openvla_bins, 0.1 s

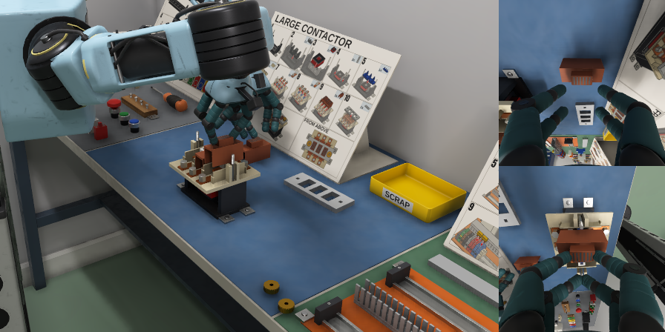R -58 -69 1244, -22 77 59, -80 20 -57, 27, tips 18 -21 131, 19 23 132, -19 5 126, -19 -6 126. L 22 -82 1444, 20 97 17, 80 -26 54, 43, tips 19 30 131, 19 -30 131, -19 -29 131, -19 29 131. Base. Camera 681, 3 -88 -47

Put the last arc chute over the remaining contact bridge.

128 129 128 128 128 128 29 128 128 128 128 128 128 128 128 128 128 128 128 128 128 128 128 128 128 98 128 128 128 128 128 128 128 128 128 128 128 128 128 128 128
